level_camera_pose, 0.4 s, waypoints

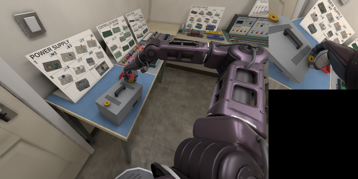R -20 351 411, 1 100 0, -92 1 39, 25, tips 12 20 105, 21 58 105, 5 57 105, -8 35 50, -18 34 45. Base. Head -31 46. Camera 482, 0 72 70, 100 0 0
R495588353501600500408501539025t500500500i500500500m500500500r500500500l500500500 B500500500 E500500

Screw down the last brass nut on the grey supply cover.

R495588353500600500409500459025m500501500r500500504l501499503
